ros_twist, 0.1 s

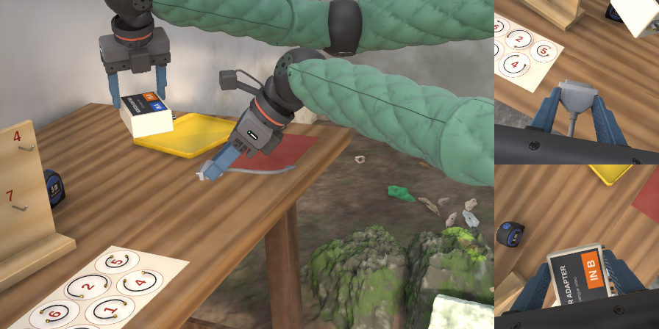R 797 -701 1013, -5 -31 -95, -99 16 0, 69. L 749 -506 932, 54 -46 -71, -65 -76 0, 42. Camera 1188 461 1390, -42 -82 -40, -87 48 -8

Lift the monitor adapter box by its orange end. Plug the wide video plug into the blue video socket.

right_twist: {linear: {x: -0.060, y: 0.173, z: -0.031}, angular: {x: 0.00, y: 0.00, z: -1.12}}
right_gripper: {position: 0.059}
left_twist: {linear: {x: -0.061, y: 0.030, z: 0.064}, angular: {x: 0.02, y: 0.02, z: 0.15}}
left_gripper: {position: 0.032}
